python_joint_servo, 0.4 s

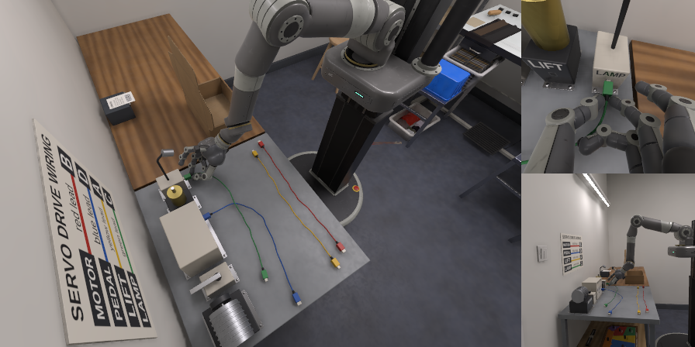R joints 2 66 -15 109 5 -47 111, 682 -172 846, 69 -18 -70, -10 -98 15, 5, tips 0 -17 176, 30 54 178, 0 11 178, -30 -25 119. Torso joints 912. Camera 800 399 1669, -33 -42 -84, -80 61 1
arm.servo_j([0.027, 1.159, -0.264, 1.906, 0.081, -0.821, 1.933])
arm.gripper.move(0.005)
arm.move_thumb(0.000, -0.017, 0.176)
arm.move_index(0.030, 0.054, 0.178)
arm.move_middle(0.000, 0.011, 0.178)
arm.move_ring(-0.030, -0.025, 0.119)
torso.move(0.912)

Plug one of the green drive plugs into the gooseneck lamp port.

arm.servo_j([0.030, 1.159, -0.264, 1.885, 0.068, -0.795, 1.930])
arm.gripper.move(0.004)
arm.move_thumb(0.000, -0.016, 0.175)
arm.move_index(0.030, 0.055, 0.179)
